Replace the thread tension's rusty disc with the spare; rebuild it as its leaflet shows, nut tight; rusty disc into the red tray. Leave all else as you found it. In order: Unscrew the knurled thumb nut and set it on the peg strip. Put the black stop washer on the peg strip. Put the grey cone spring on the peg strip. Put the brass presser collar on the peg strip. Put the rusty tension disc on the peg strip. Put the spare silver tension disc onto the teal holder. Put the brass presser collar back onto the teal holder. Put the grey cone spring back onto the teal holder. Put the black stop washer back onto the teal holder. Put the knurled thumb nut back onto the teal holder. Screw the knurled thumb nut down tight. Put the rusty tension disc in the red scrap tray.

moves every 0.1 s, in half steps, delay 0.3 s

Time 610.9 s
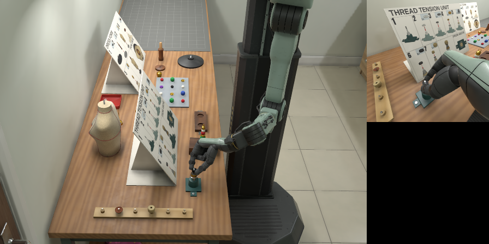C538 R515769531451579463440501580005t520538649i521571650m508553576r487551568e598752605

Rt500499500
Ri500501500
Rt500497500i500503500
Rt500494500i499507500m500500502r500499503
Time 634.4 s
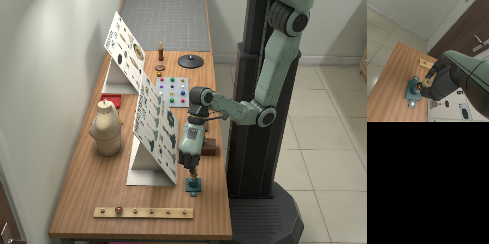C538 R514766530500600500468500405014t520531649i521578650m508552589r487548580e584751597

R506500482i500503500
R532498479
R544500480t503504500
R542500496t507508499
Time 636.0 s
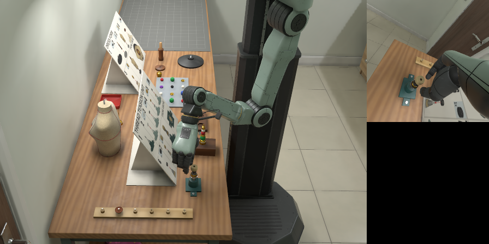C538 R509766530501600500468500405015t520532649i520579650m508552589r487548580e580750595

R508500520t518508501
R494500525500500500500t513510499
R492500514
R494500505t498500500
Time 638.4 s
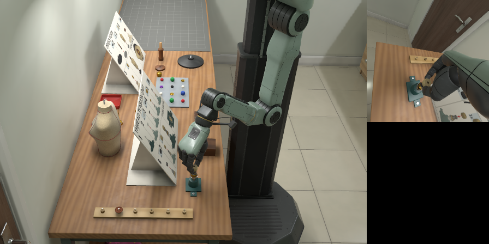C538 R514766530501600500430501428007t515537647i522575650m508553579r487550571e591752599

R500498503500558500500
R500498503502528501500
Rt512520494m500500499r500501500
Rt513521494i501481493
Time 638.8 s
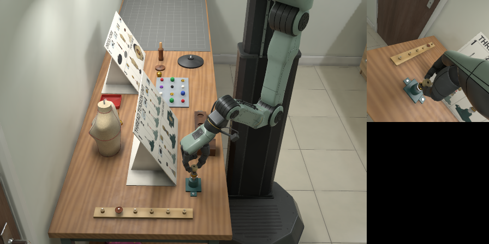C538 R514766530500600499403500475008t514537647i523574650m508554576r487551568e592752598

hold
R500498503500500500500t514521494
R500498503
hold
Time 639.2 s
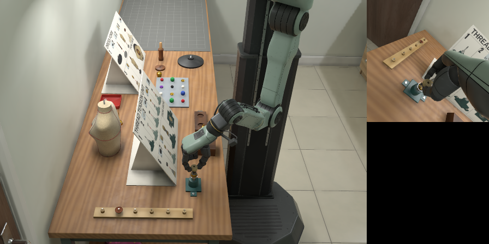C538 R514766529499600499401499486008t514537647i523574649m508554576r487552567e591752596

hold
Rt508513497i501489497
Rt501502500i500498500
Rt500499500i500501500
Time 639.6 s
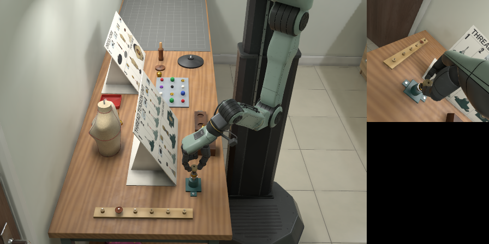C538 R514766529499600499401499486008t516536648i521574649m508554575r487552567e591752596

hold
R500500503t500500499i500500499
Rt500499500i500500499
Rt500496500i500503500
Rt501495500i498506500m500499506r500498505
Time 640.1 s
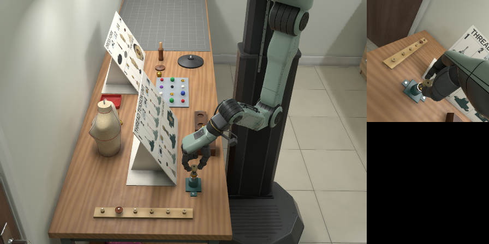C538 R514766529499600499401499486011t516534648i521576650m508554575r487552567e591752596

Rt502496501i498506501m500498509r500497508
Rt503498501m500498509r500497508
R500492500i500501500m500500506r500499506
R499476502501500498500m500501504r500500504
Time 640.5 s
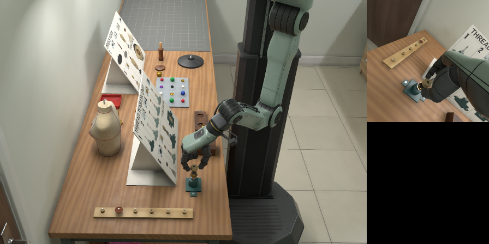C538 R514766530499600499401499486017t516530648i520581650m508553579r487550570e591752596

R500464497501502498500m500500503r500500503
R501466486497506500500m499500503
R505478466493510503500
R508490441489516505500m500501501
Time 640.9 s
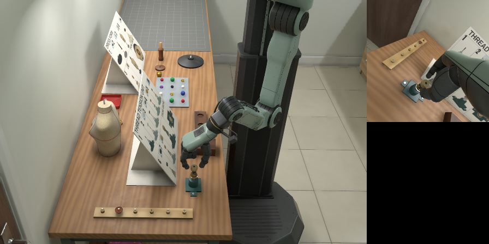C538 R514762530500600500401500487020t519529649i520584650m508552587r487548578e590752595

R508500424485520507500
R507504411481524509500
R502506408479528509500
R489506413479528509500
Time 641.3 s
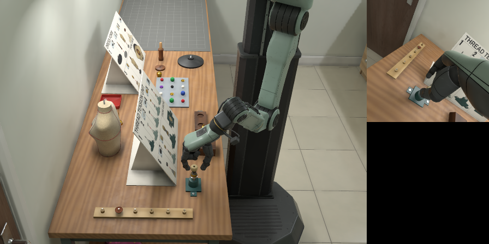C538 R515758520497600494400497497020t519529649i520584650m508552589r487548579e587751589

R473508421479526509500
R456510431477526508500
R440510442477528508500
R425512454479528509500
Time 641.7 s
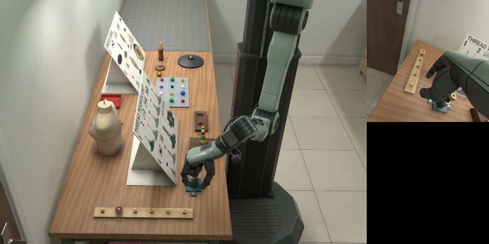C538 R513760500487597480402491518020t519529649i520584650m508552589r487548579e585749579

R416514462479528509500
R413516477477528511500
R416520494477528511500
R419524513479528509500
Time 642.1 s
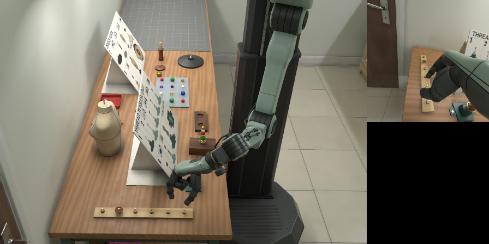C538 R499762487476592469409489540020t519529649i520584650m508552589r487548579e580745569

R422526530479528509500
R425530547480528510500
R428532559480528510500
R432534564480526510500
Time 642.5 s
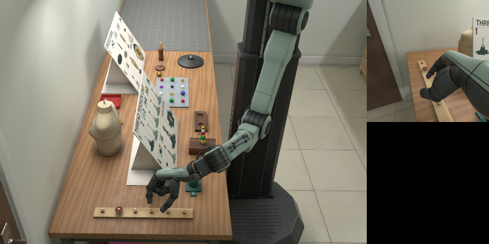C538 R480766486462584461421492561020t519529649i520584650m508552589r487548579e573741564

R441532561481524509500
R456524547487520505500
R472516532492512504500
R487506515
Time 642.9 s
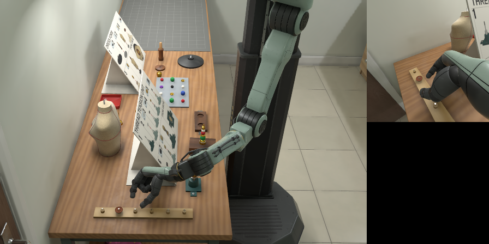C538 R464773497448574458435497576020t519529649i520584650m508552589r487548579e569741567

R498502506
hold
hold
R485504489
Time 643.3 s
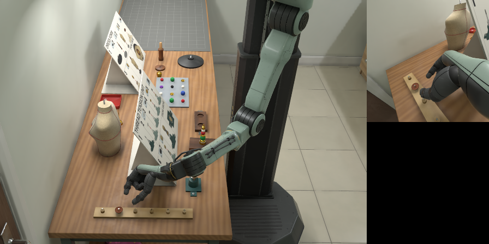C538 R458776503443571458441500581020t519529649i520584650m508552589r487548579e568742569

R469510478
R461514472
R461518472500502500500
R472524480
R485528489
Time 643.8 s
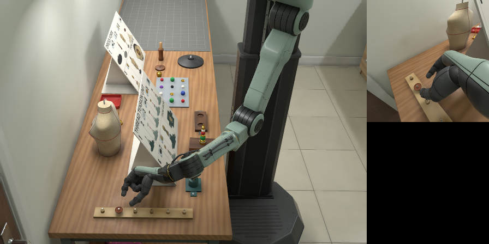C538 R455777500443571458441500581020t519529649i520584650m508552589r487548579e565739566

R495524496
R500518500
hold
R500502500
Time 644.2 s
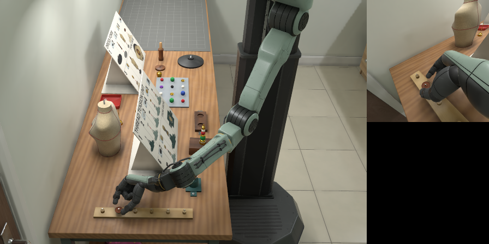C538 R449782496442571459442500581020t519529649i520584650m508552589r487548579e559734560

hold
hold
R501498498
hold
hold
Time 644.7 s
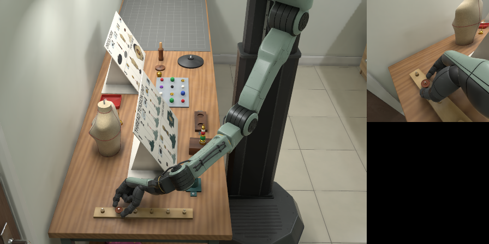C538 R449785496443571459442500581020t519529649i520584650m508552589r487548579e558734560

hold
Rt500504500i500497500
Rt500505500i500496500
Rt500505500i500496500
Rt500499500i500496500
Rt500498500i500496500
Ri500496500
Rt500501500i500499500
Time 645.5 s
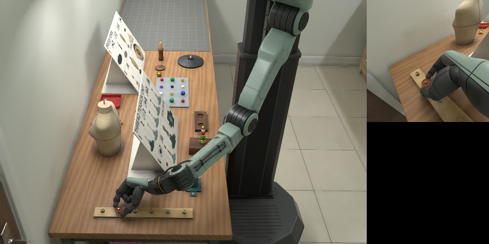C538 R449784496443571459441500581014t519533649i520580650m508552589r487548579e558734560

Rt501506499i501497499m500500499r500500499
Rt501508498i501495498m500499496r500500496
Rt500506499i500496499
Rt500506499i500495499m500500496r500500496
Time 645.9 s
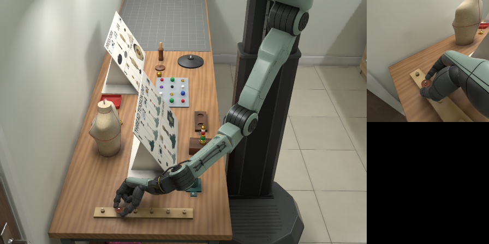C538 R449784496443571459442500581014t519531649i521577650m508552589r487548579e558734560

Rm500500496r500500497
Rm500500496r500500497
Rm500500496r500501497
R500492500
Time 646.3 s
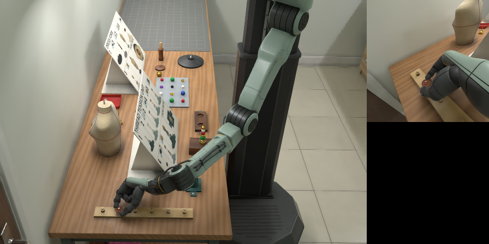C538 R449784496443571459442500581012t520533649i521577650m508552585r487548575e558734560

R500480500m500501498r500501498
R500472500m500501498r500501498
R500470500501498498500
R501460498504494498500t500504499i500497499m500500501r500500501
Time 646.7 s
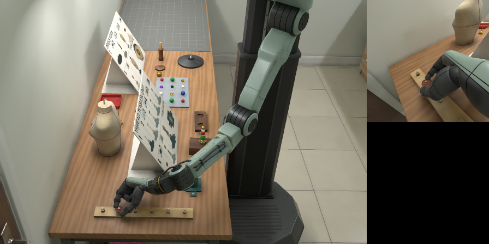C538 R449784496443571459442500581012t519533649i521577650m508552580r487549571e558734560

R500446497510486497500r500500502
R501432496513478495500m500500502r500500502
R502418494516472494500m500500502r500500502
R500410493517470493500
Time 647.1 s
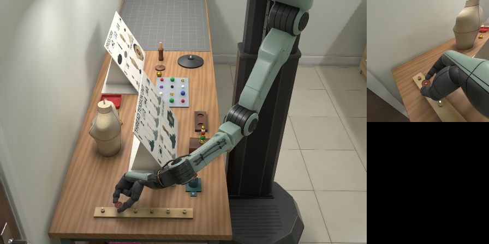C538 R449776495444572458440499580012t519534649i521577650m508553579r487550570e559734561

R497408493517470493500
R499408492517468493500
R501408491519468494500
R500406493519470494500
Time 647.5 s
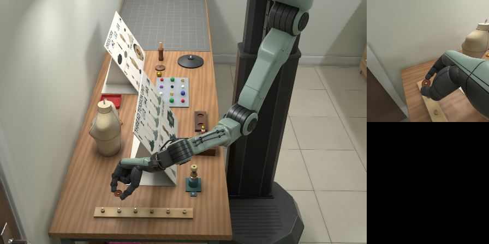C538 R449759494456579458425494566012t519534648i521577650m509553581r487550573e558735562

R501408491519470491500
R500408490519468491500
R499410492517468493500
R500420493515472493500
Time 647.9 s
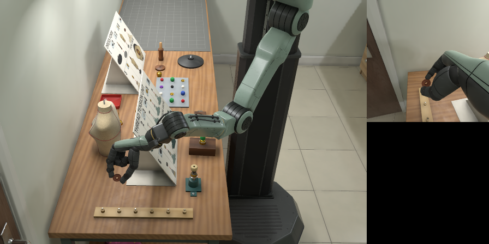C538 R450739492470587461411490545012t519534648i521577650m509553581r487550573e552730559

R502438494513480495500
R501462496507488497500
R501486498
R500498500500498500500
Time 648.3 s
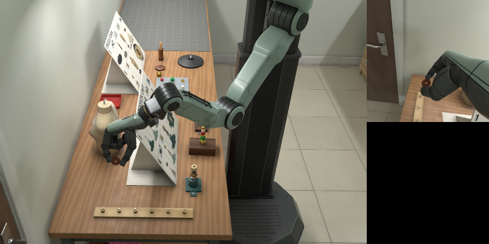C538 R451720491483593467403490522012t519534648i521577650m509553581r487550573e543721554

hold
hold
B499500498
B495500492
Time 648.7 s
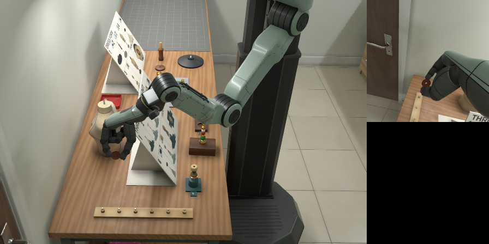C538 R451715490486594469402491516012t519534648i521577650m509553581r487550573e540718553

B490500483
B486500474
R497498508 B481501465
B476501457
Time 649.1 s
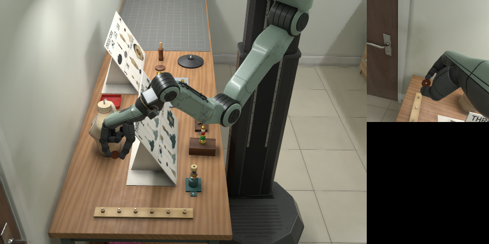C538 R450715492486594470402491517012t519534648i521577650m509553581r487550573e539718554

B472501452
B470501447
B468502442
R500498503 B465502438
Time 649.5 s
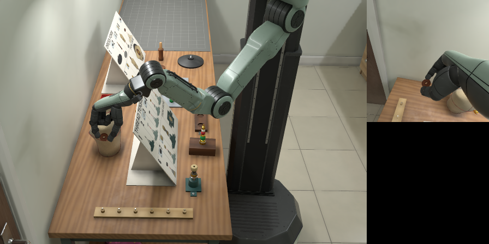C538 R437715517483594471404491527012t519534648i521577650m509553581r487550573e533718569

B464502437
R502498501500502500500 B464502436
B464502436
B465502438
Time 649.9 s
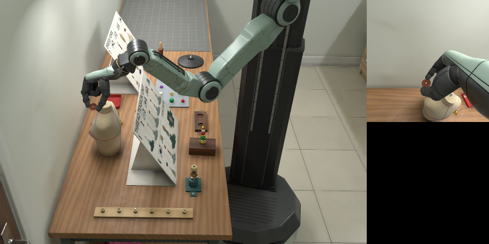C538 R421715561478594475411491544012t519534648i521577650m509553581r487550573e525718595

B467502442
B469502446
B472502452
B476501459
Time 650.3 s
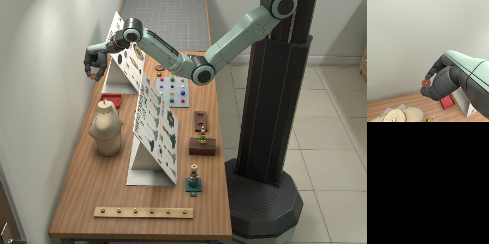C538 R413715613473594480421491561012t519534648i521577650m509553581r487550573e521718626

R501500496 B481501467
B485501473
B490501481
R501500496 B495501491
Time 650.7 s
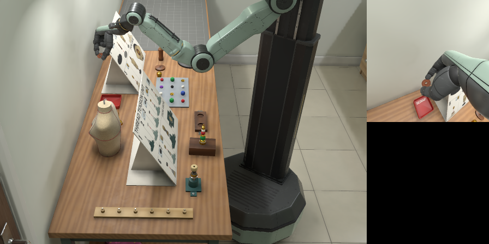C538 R415715654470594484432491572012t519534648i521577650m509553581r487550573e523718650

R499500494
hold
hold
hold
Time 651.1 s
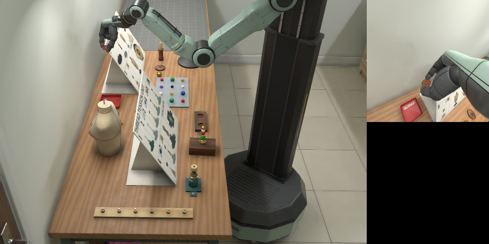C538 R417715669469594485436491576012t519534648i521577650m509553581r487550573e525718659

R503500502
R517510497501496498500
R530524492504492495500
R543542489505486494500
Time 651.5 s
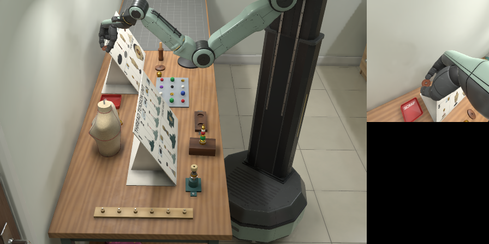C538 R417715669469594486436491576012t519534648i521577650m509553581r487550573e525718658

R548560488504482491500
R534576490505480489500
R513586492507480487500
R489592495507480487500
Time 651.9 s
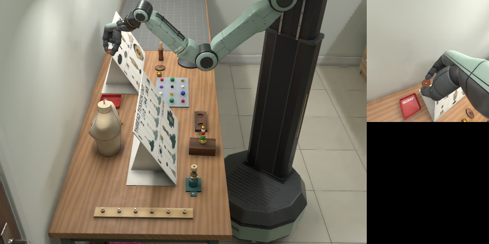C538 R423720667473595486431491572012t519534648i521577650m509553581r487550573e530723659

R471594496505480489500
R462594495505480489500
R461590496504482491500t501504499i501495499
R462586498505484494500r500500499
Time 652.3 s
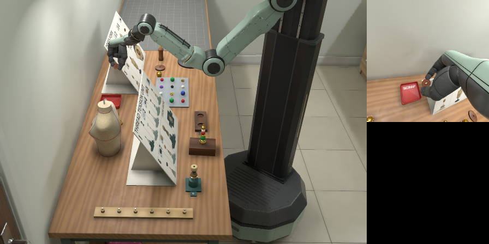C538 R427739666484598488420494560012t519534648i521577650m509553581r487550573e537729659

R470580498504488495500t501505499i501494499m500500499
R481564499501494498500t501506499m500500498r500500498
R491544499m500500497r500501498
R497520500500500503500
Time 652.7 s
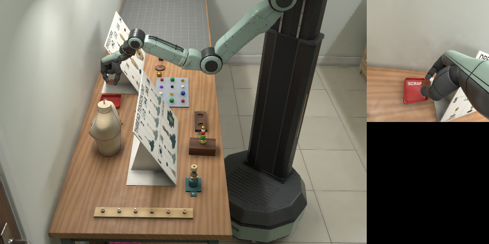C538 R419760665494599490412500548011t519534648i521577650m509553581r487550573e534727661

R500504500t500505499
Rt500503499i500496499m500500501
Rm500500502r500499501
Rm500500503r500499502
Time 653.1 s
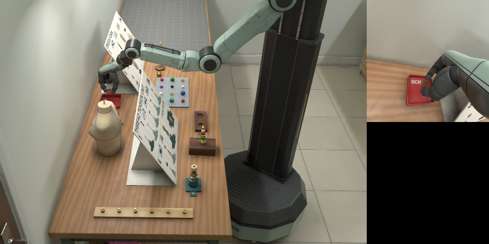C538 R416770665496599490411500545011t520534648i521577650m509553579r487551570e533726661

hold
hold
hold
hold
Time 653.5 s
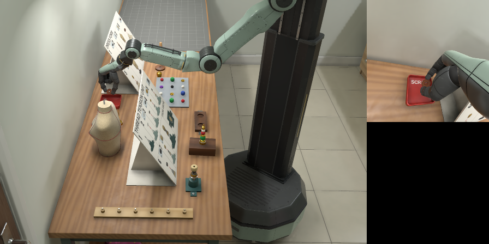C538 R416770665495599490411500545012t519534648i521577650m509553580r487550571e533726661

R498516499
R494532501
R493542500
R494544501
R498540499
